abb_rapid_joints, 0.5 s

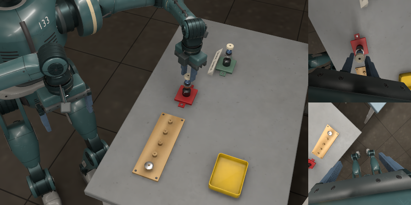R joints 112 15 -87 91 -69 98 -103, 416 -7 275, 0 0 -100, 0 -100 0, 110. L joints -18 78 26 113 83 -102 116, 336 465 116, -1 0 -100, 99 15 -1, 33. Torso joints 389. Base. Camera 1055 -148 1046, -55 36 -76, 54 84 0
T_ROB_R: MoveAbsJ [111.5,15.3,-87.5,90.7,-69.0,97.7,-102.8], vmax, fine, tool0;
T_ROB_R: g_MoveTo 110.0;
T_ROB_L: MoveAbsJ [-17.8,78.3,26.1,112.6,82.7,-102.1,116.0], vmax, fine, tool0;
T_ROB_L: g_MoveTo 33.3;
Set_torso [388.6];
Set_base [0.0,0.0,0.0];

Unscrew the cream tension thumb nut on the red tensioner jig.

T_ROB_L: MoveAbsJ [-18.2,78.5,26.1,112.5,82.8,-101.7,53.2], vmax, fine, tool0;
Set_base [-0.1,0.0,0.0];
